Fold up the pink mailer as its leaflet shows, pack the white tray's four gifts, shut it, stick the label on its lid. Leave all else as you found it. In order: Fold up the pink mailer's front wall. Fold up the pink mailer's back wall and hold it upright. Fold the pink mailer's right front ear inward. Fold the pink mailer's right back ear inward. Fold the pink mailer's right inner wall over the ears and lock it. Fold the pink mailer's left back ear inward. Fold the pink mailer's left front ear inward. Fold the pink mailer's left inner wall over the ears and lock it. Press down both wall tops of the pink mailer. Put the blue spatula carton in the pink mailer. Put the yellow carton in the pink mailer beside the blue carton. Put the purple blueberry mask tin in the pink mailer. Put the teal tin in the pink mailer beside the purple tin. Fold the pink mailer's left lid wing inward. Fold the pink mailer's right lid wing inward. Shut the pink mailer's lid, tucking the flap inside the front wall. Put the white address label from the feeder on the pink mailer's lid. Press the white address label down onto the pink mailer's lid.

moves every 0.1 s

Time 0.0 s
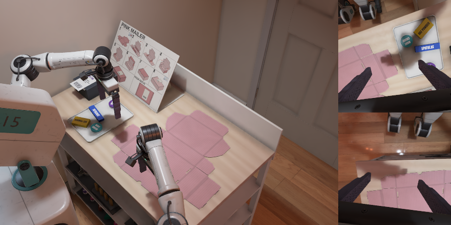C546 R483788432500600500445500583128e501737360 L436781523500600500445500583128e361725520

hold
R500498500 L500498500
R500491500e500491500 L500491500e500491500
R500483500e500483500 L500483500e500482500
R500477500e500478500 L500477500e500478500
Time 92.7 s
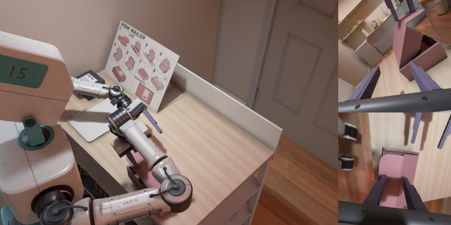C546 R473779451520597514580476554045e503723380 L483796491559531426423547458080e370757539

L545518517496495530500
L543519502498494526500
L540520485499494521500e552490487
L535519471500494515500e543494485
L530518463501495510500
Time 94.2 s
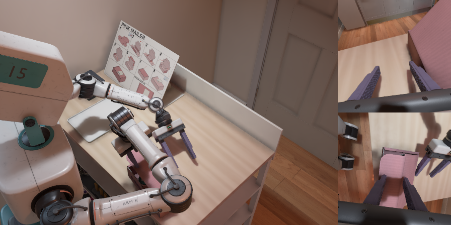C546 R474779451519597513580477555045e503723380 L514812473546558433418500443080e412753526

R504508502 L493502498
R502518501501500498500
R502523500503500495500
R503523501504500493500
R504523503506500491500 L500500499
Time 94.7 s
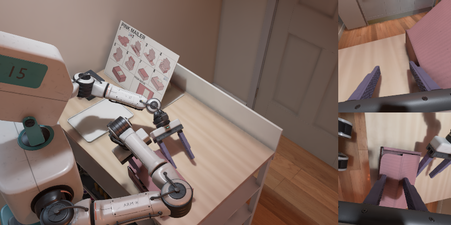C546 R475788451525595517578469555046e503727379 L513813473547557433418500443080e410753527

R505523504508500490500
R504521502509500487500
R501519500509500486500
R495516498508500490500
R492513495
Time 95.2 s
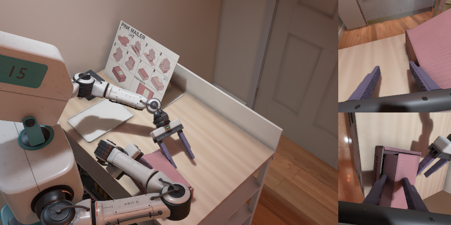C546 R475798451543585531570447549047e502734381 L513813473547557433418500443080e410753527

R491510493495500507500
R491508493487500517500
R493506495484500522500
R494507496484500523500
R496509498484500523500
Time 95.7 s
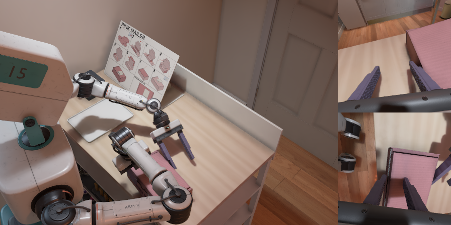C546 R471802448512599508581486557046e503735379 L513813473547557433418500443080e410753527

R497511499485500521500
R499510500491500513500
R499509500497500505500
R500506500
hold
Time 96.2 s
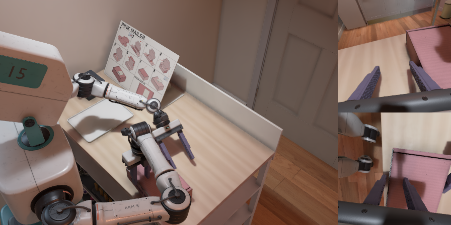C546 R471805448496600497582505558045e502738381 L513812473547557433418500443080e410753527

hold
hold
hold
R498483499500501501500 L496483510
R497464497502503503500 L492466519
R499464496508509511500 L490456521
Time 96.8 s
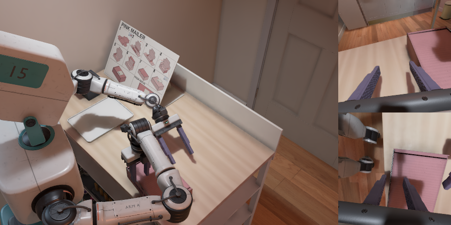C546 R470798448494600499583506556045e503735379 L512805477547557433418500443080e407749531

R502479495513517519500 L490456515500500500460
R505490496515521523500 L491454505500500500460
R505494497516521524500 L490452495499500500460e490472511
R505495497517521525500 L490451487499500500460e494471508
R506495497517521525500 L491452482500500501469
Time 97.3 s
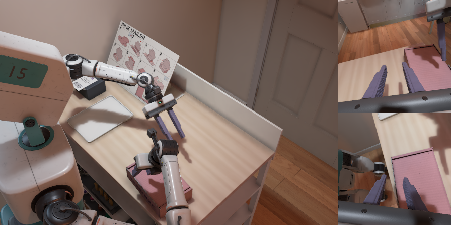C546 R472791446460585534591531529045e502745349 L506780478548557433418500442040e401735537

R508494497517521524500 L491452479
R509493497517521524500 L490452480500501500500
R509493497516522524500 L490452481
R511493497516522524500 L491452480
R512492497517521524500 L491452480
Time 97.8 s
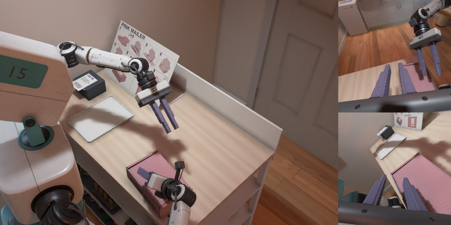C546 R477787444452547574576564509045e489754322 L501754467547558433418500442022e399722538

R513493496516520522500 L491456481
R509496497509513514500 L494473489
L498491496
hold
hold
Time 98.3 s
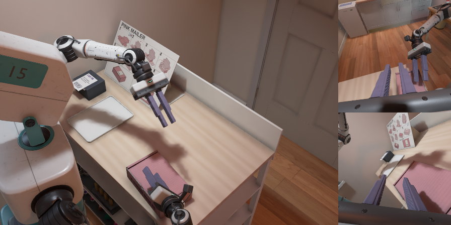C546 R481785443460526588562578506045e481757314 L499741462547558433418500443022e400715537

hold
R499500500501500500500
B500500503
R500500500500500500500 B500500512
B500500524
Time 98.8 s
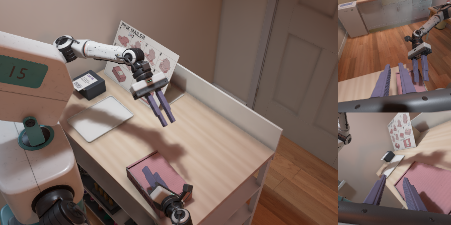C546 R480785444459525588562578507045e482757315 L498741463548557434419500442022e398716538

L500500502 B500500536
B500500547
R499500501 L499500501 B500500557
B500500565
B500500571
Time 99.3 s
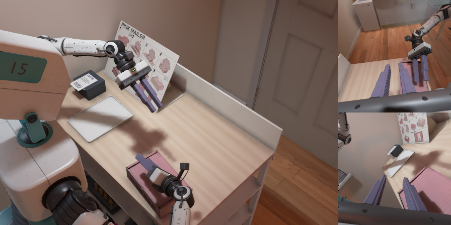C546 R471785461443525578560578519045e498757335 L486741483559557444431500427022e373716537

L500500500500499500500 B500500575
B500500576
B500500576
B500500573
B500500568
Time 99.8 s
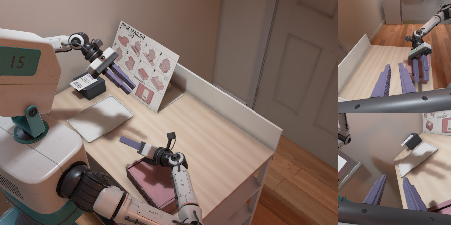C546 R453785483423525559552578535045e514757369 L460741508573557463455500411022e337716528

B500500560
B500500552
B500500542
R501500500 B500500531
B500500518
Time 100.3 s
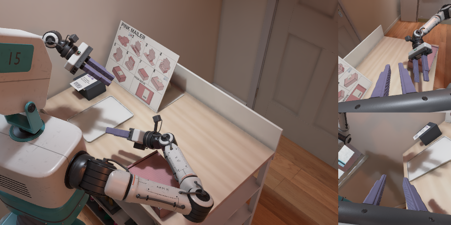C546 R438785493414525544545578544045e519757393 L441741520579557477472500404022e316716517

L501500499500501500500
R501500499 L502500499
hold
hold
hold
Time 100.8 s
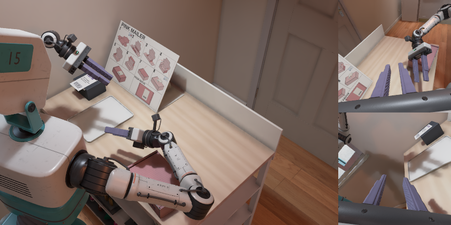C546 R438785494413525543544578544045e520757394 L440741520579557477472500404022e315716516

R482497519495506506506 L500500500
R465494537491511511500
R457492544489513513500
R458492545489514513500
R459493545489515514500
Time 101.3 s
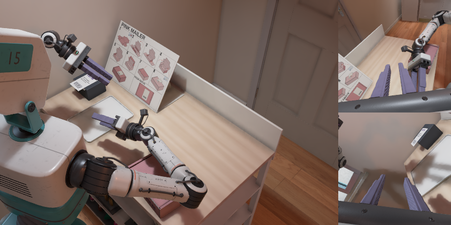C546 R421782511418517555535590524051e515764410 L440741520579557477473500404022e315716516

R460495546489515514500
R461498547488516515500
R463503547487516515500
R467510547487516515500e468493556
R471517546487517515500e460509544
